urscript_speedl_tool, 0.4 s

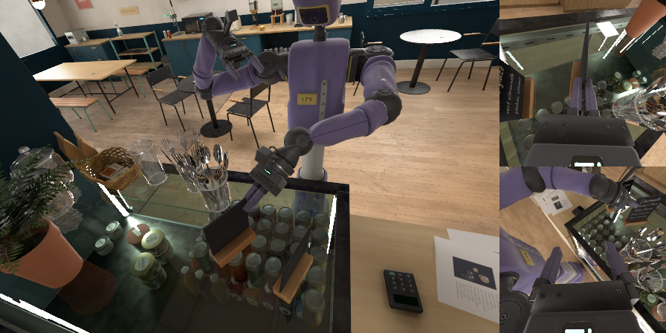R -31 221 644, 51 52 -68, -78 -5 -62, 68. L -57 388 324, -71 47 -53, -65 -12 75, 4. Camera 542, -8 65 75, 99 13 0

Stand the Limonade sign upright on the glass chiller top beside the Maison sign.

speedl(in_tool([-0.001, 0.001, -0.001, 0.00, 0.00, 0.00]), a=5) # right
rq_move(0) # right
speedl(in_tool([-0.037, -0.015, 0.057, 0.21, 0.04, -0.11]), a=5) # left
rq_move(255) # left
